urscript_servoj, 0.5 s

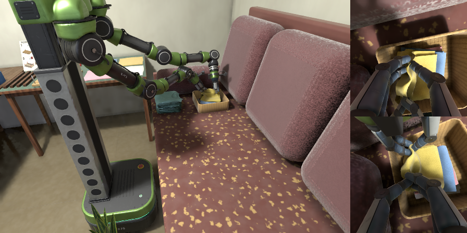R joints -43 38 54 7 -33 129, 673 267 798, 60 2 -80, -18 -97 -16, 0, tips 0 0 143, 12 1 146, -12 9 146. L joints 8 53 35 38 -95 64, 758 241 785, 17 -1 -99, -28 -96 -4, 0, tips 0 8 146, 12 -4 148, -12 -5 147. Torso joints 519. Base. Camera 322 -1043 1454, 9 83 -55, 99 -14 -5
servoj([-0.7534, 0.6686, 0.9434, 0.1237, -0.5766, 2.2505]) # right
rq_move(255) # right
set_thumb([0.000, 0.000, 0.143]) # right
set_index([0.012, 0.001, 0.146]) # right
set_middle([-0.012, 0.009, 0.146]) # right
servoj([0.1332, 0.9208, 0.6062, 0.6574, -1.6631, 1.1101]) # left
rq_move(255) # left
set_thumb([0.000, 0.008, 0.146]) # left
set_index([0.012, -0.004, 0.148]) # left
set_middle([-0.012, -0.005, 0.147]) # left
set_torso([0.519])
set_base([0.000, 0.000, 0.0000])

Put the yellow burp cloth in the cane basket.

servoj([-0.7478, 0.6511, 0.9463, 0.1358, -0.5630, 2.2367]) # right
set_thumb([0.000, 0.021, 0.130]) # right
set_index([0.012, -0.017, 0.136]) # right
set_middle([-0.012, -0.010, 0.136]) # right
servoj([0.1260, 0.9214, 0.5773, 0.6568, -1.6360, 1.0983]) # left
set_thumb([0.000, -0.021, 0.129]) # left
set_index([0.012, 0.019, 0.135]) # left
set_middle([-0.012, 0.015, 0.135]) # left
set_base([0.000, 0.000, 0.0001])
